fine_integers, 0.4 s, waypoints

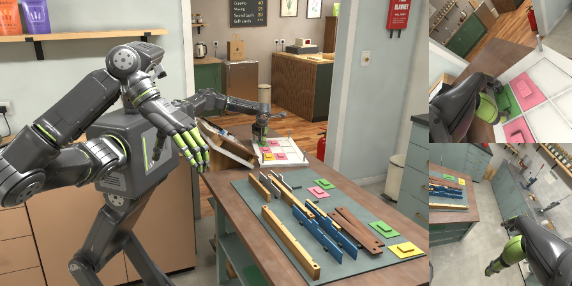R 359 -297 397, 0 0 -100, 100 0 0, 96, tips 15 -12 123, 21 106 124, 4 106 125, -13 107 122, -28 104 102. L 231 785 35, 0 -1 -100, 44 -90 0, 51, tips 15 -14 125, 24 -80 125, 6 -80 125, -10 -40 66, -22 -39 59. Base. Camera 700 -860 687, -39 85 -36, 91 41 -3
35949,-29708,39679,-22177,-22187,-20,9600,1496,-1204,12306,2111,10564,12424,395,10632,12533,-1254,10668,12163,-2815,10436,10223,23114,78493,3470,30580,7000,-60,5053,1525,-1410,12451,2376,-7969,12544,637,-7957,12526,-1023,-4029,6559,-2164,-3946,5876,0,0,0

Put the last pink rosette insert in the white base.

35931,-29693,39689,-22172,-22182,-18,9600,1492,-1200,12307,2112,10562,12425,393,10631,12533,-1256,10666,12164,-2816,10434,10224,24766,76465,5474,30768,6096,-97,5045,1533,-1421,12453,2375,-7924,12543,644,-8016,12538,-1025,-4033,6592,-2137,-3949,5883,-1,4,-1
